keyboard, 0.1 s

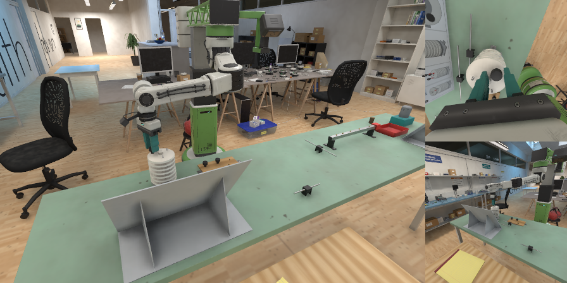R -245 421 776, 0 100 0, -73 0 68, 34. Base. Camera 616, 0 45 89, 100 0 0

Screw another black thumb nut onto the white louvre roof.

> r5
